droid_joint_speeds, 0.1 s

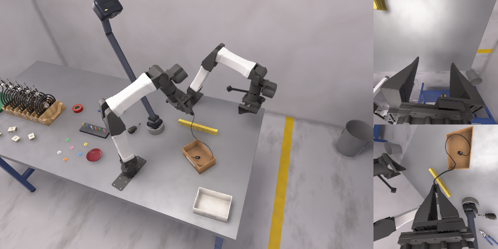R joints 65 0 73 82 98 -96, 264 -17 283, 30 32 -90, -29 -87 -40, 7. L joints 1 25 77 79 89 -1, 398 294 111, 0 -1 -100, 2 100 -1, 75. Camera 672 -640 1056, -38 54 -75, 84 53 -5

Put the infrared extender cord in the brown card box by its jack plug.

[0.05, -0.08, 0.26, 0.01, -0.02, 0.04, 1.00, 0.00, 0.00, 0.00, 0.00, 0.00, 0.00, 0.00]
